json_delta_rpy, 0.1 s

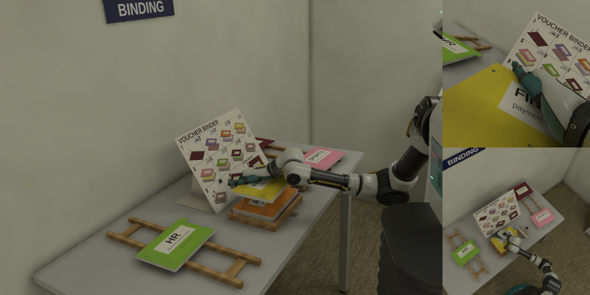R 571 -398 47, 42 8 -91, 89 -25 39, 0, tips 63 97 78, 22 45 70, 5 45 65, -12 45 61, -29 47 58. Base. Camera 352 774 696, 22 -91 -36, -98 -20 -9

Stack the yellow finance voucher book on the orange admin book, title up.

{"arm": {"position": {"x": -0.2, "y": 0.0, "z": -1.7}}}
